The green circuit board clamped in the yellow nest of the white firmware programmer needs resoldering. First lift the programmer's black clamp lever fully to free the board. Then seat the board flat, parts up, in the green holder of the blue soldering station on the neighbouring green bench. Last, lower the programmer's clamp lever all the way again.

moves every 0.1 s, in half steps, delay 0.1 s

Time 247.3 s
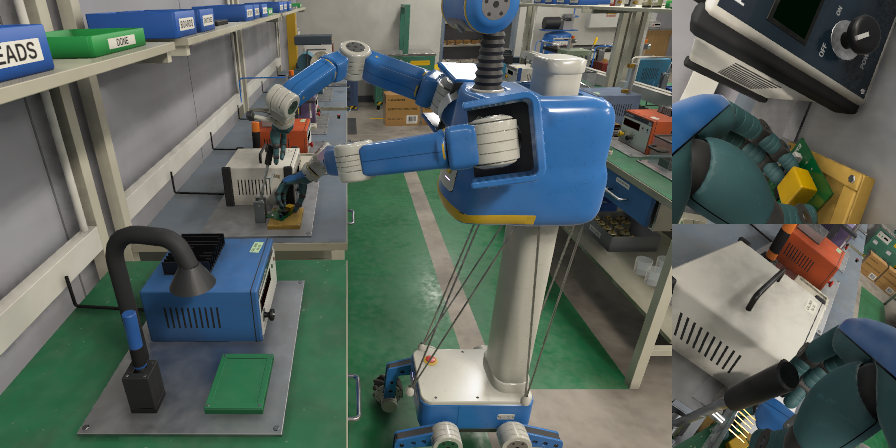C526 R452611593486599500502500600032t515524624i521571625m504570625e513545627 L458657603476596484587514453030t515475624i521431625m504431625e511591519

Li500505500m500505500
Lt500495500i500505500m500505500
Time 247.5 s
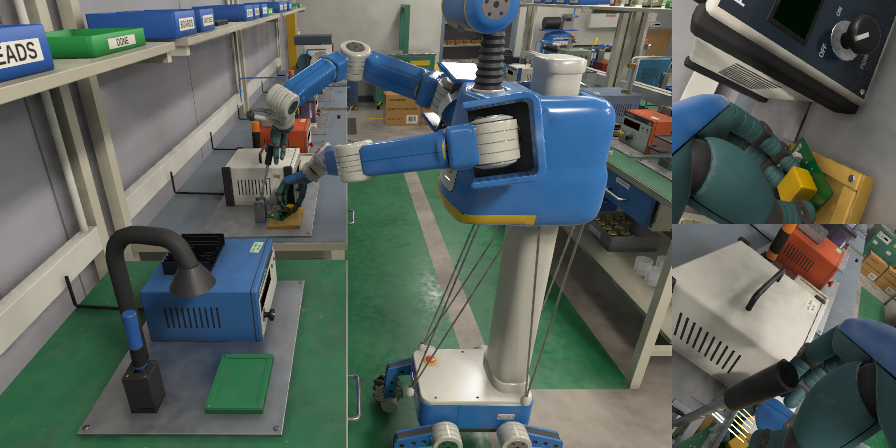C526 R452611593486599500502500600032t515524624i521571625m504570625e513545627 L458656603476596484587514453023t515472625i521434625m504435625e511591519

Lt501500500i500505500m500501500
Li500503500
Lt501494499i500503499m500502499
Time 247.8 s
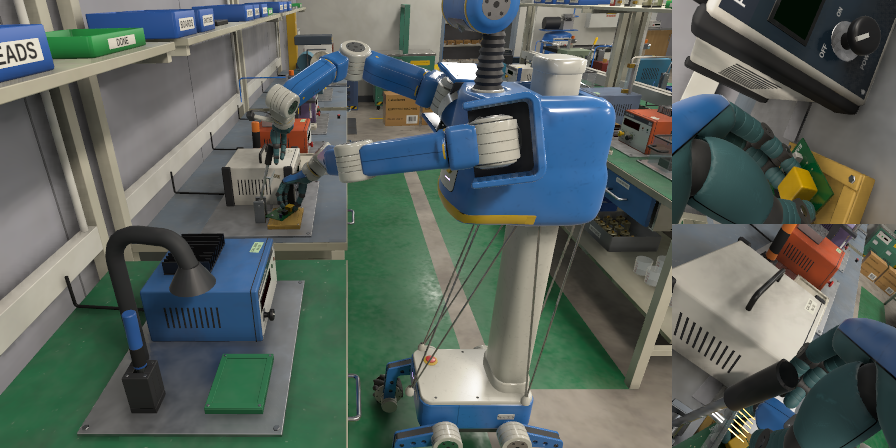C526 R452611593486599500502500600032t515524624i521571625m504570625e513545627 L458656603476596484587514453021t515472625i521436626m504436626e511591519

Lt501489497i500505498m500504498
Lt501486496i500507497m500505498
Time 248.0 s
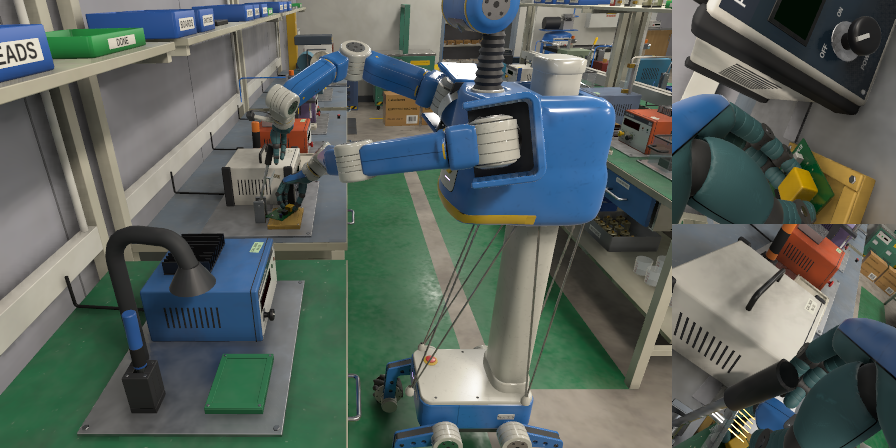C526 R452611593486599500502500600032t515524624i521571625m504570625e513545627 L458656603476596484587514453021t515472625i521437626m504436626e511591519

hold
hold
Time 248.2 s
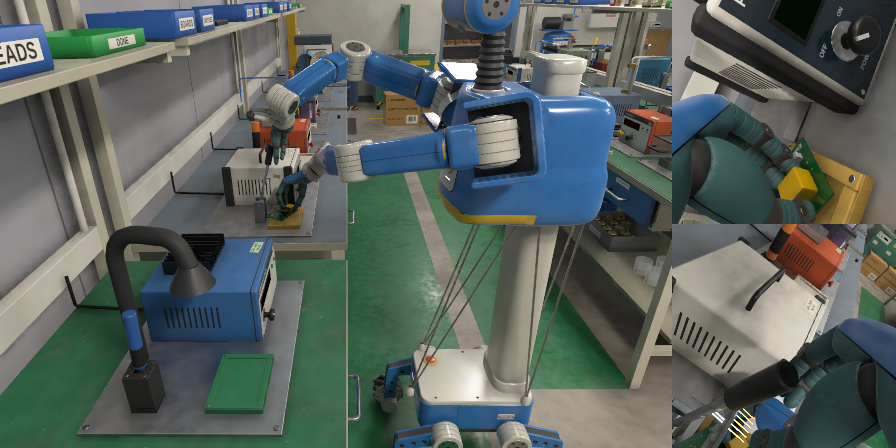C526 R452611593486599500502500600032t515524624i521571625m504570625e513545627 L458656603476596484587514453020t515471624i521437625m504436625e511591519

hold
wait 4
L504494497
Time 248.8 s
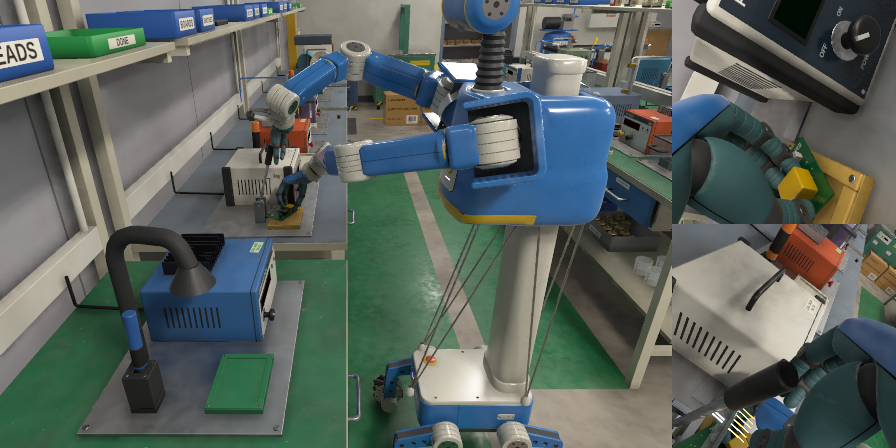C526 R452611593486599500502500600032t515524624i521571625m504570625e513545627 L458656603476596484587514453020t515471624i521437625m504436625e511591519

L505486495
L511474490
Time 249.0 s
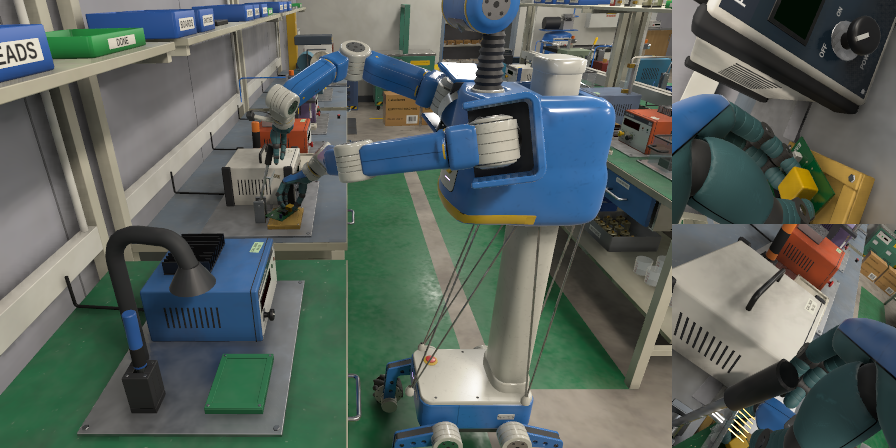C526 R452611593486599500502500600032t515524624i521571625m504570625e513545627 L459656603477596484587514453019t515471624i522437625m504436625e510590519

L520466483
L529466478
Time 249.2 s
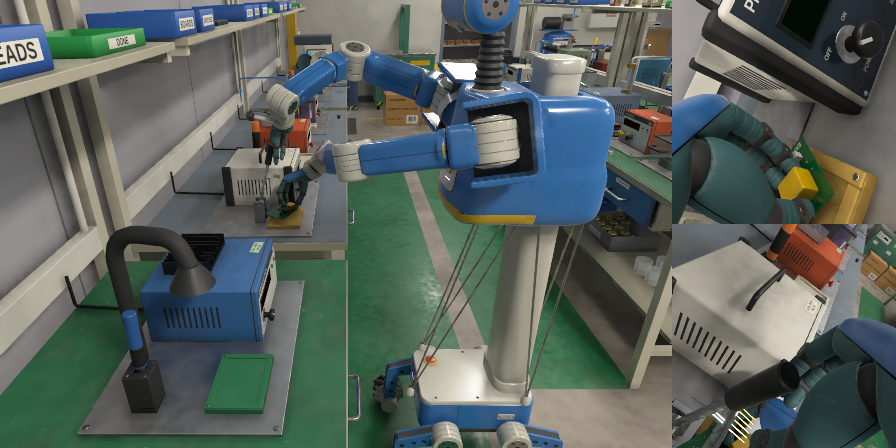C526 R452611594486599500502500600032t515524624i521571625m504570625e513545627 L459654602477596484587514453019t515471624i522437625m504436625e510590518

L531472476
L526480480
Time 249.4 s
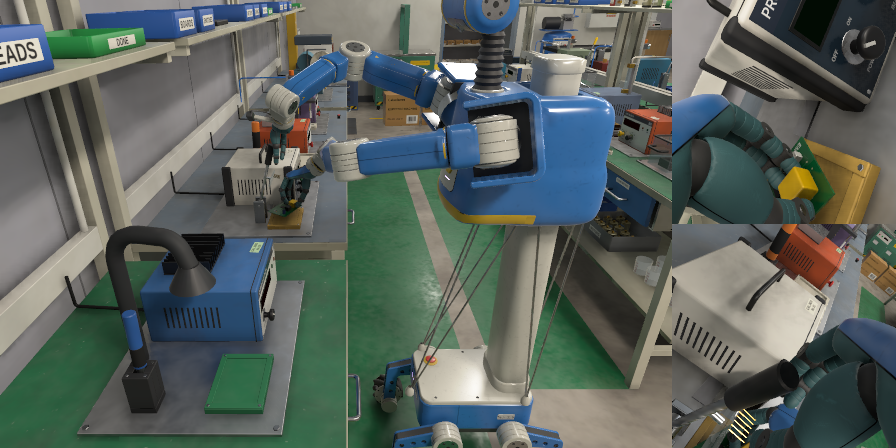C526 R452611593486599500502500600032t515524624i521571625m504570625e513545627 L462651600476596485587514453019t515471624i522437625m504436625e508588515

hold
hold
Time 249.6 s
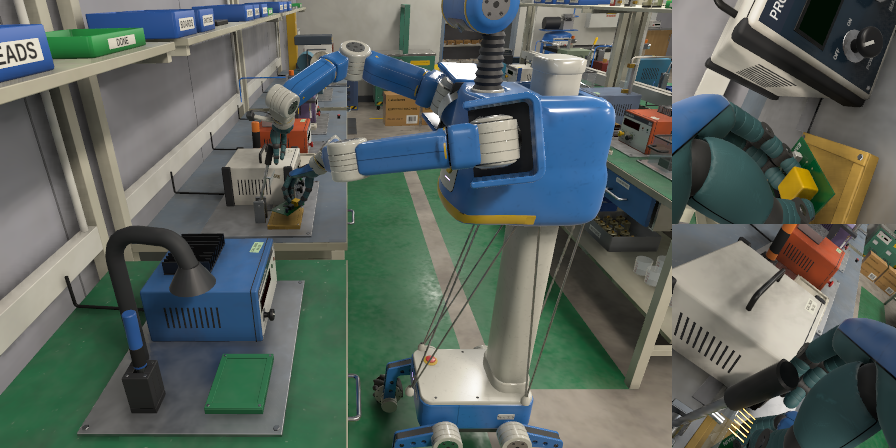C526 R452611593486599500502500600032t515524624i521571625m504570625e513545627 L464649598476596485587514453019t515471624i522437625m504436625e507587512

hold
hold
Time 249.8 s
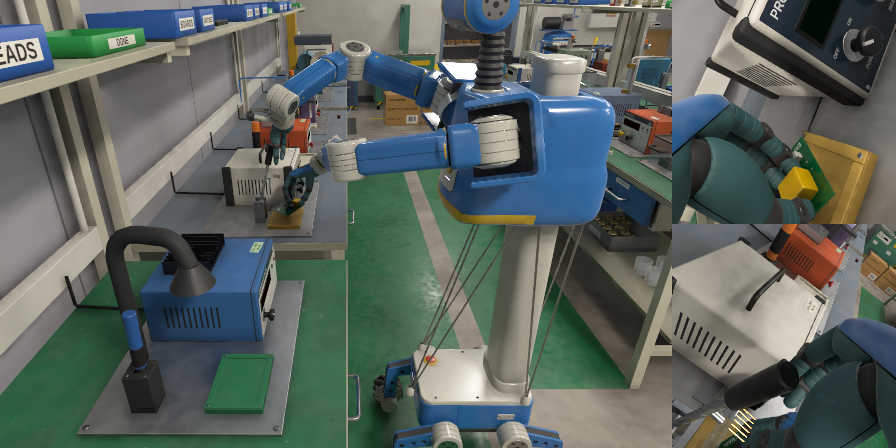C526 R452611593486599500502500600032t515524624i521571625m504570625e513545627 L464649598476596484587514453019t515471624i522437625m504436625e506587512

hold
L504494497
R503496495 L506494499
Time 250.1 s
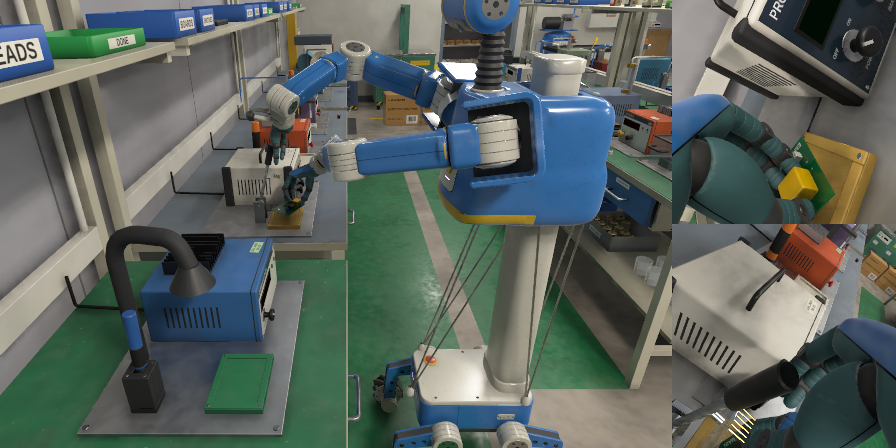C526 R452611593486599500502500600032t515524624i521571625m504570625e513545627 L464649598477596484587514453019t515471624i522437625m504436625e506587512

L506494499
hold
